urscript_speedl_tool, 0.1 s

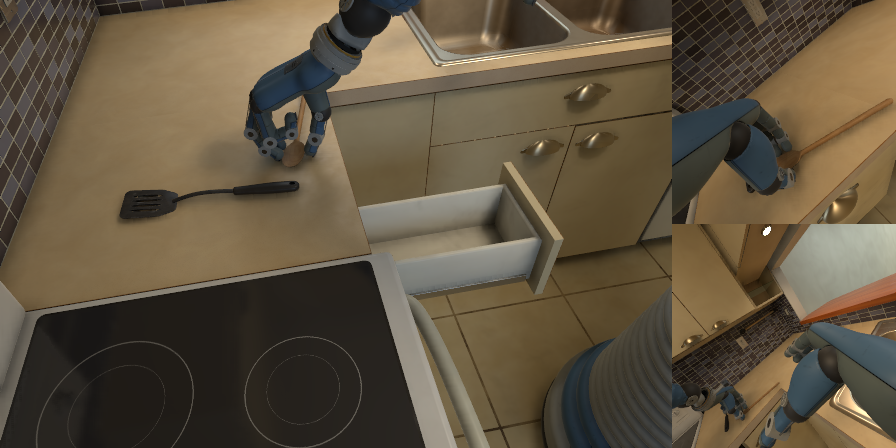R 304 384 1075, -74 38 -56, -65 -15 75, 154, tips 26 -17 196, 37 167 199, 7 168 200, -22 168 194. L -118 595 816, -2 100 -1, 100 2 -5, 38, tips 26 -41 198, 42 -104 199, 11 -106 199, -19 -66 97. Camera 1535, -4 71 70, 100 5 0

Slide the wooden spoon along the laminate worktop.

speedl(in_tool([0.000, 0.000, 0.000, 0.00, 0.00, 0.00]), a=5) # right
rq_move(0) # right
set_thumb([0.000, 0.000, 0.000]) # right
set_index([0.000, 0.000, 0.000]) # right
set_middle([0.000, 0.000, 0.000]) # right
set_ring([0.000, 0.000, 0.000]) # right
speedl(in_tool([-0.040, -0.027, 0.002, 0.01, 0.00, 0.65]), a=5) # left
rq_move(216) # left
set_thumb([0.000, 0.000, 0.000]) # left
set_index([0.000, 0.000, 0.000]) # left
set_middle([0.000, 0.000, 0.000]) # left
set_ring([0.000, 0.000, 0.000]) # left
